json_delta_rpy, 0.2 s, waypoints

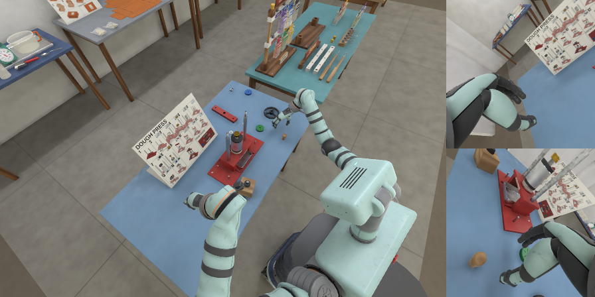R 643 -351 93, 0 1 -100, 50 86 1, 59, tips 13 3 105, 17 75 106, 4 75 106. L 498 309 383, 0 0 -100, -93 -37 0, 33, tips 12 -17 104, 17 -62 105, 4 -62 105. Base. Camera 283 378 1019, 43 -35 -83, -69 -73 -5

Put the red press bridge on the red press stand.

{"right": {"position": {"x": 1.6, "y": -13.3, "z": -8.9}, "rotation": {"roll": -0.8, "pitch": 0.3, "yaw": 0.9}, "grip": 0.72, "thumb": {"thumb_x": 0.1, "thumb_y": 0.1, "thumb_z": 0.0}, "index": {"index_x": 0.0, "index_y": 0.1, "index_z": 0.0}, "middle": {"middle_x": 0.0, "middle_y": 0.2, "middle_z": 0.0}}, "left": {"position": {"x": 0.0, "y": 0.3, "z": -0.1}, "rotation": {"roll": 0.0, "pitch": 0.1, "yaw": 0.0}, "thumb": {"thumb_x": 0.2, "thumb_y": 0.2, "thumb_z": 0.0}, "index": {"index_x": 0.0, "index_y": -0.2, "index_z": 0.0}, "middle": {"middle_x": 0.0, "middle_y": -0.8, "middle_z": -0.2}}, "base": {"forward": 0.1, "left": 0.0, "turn_left": 0.0}}
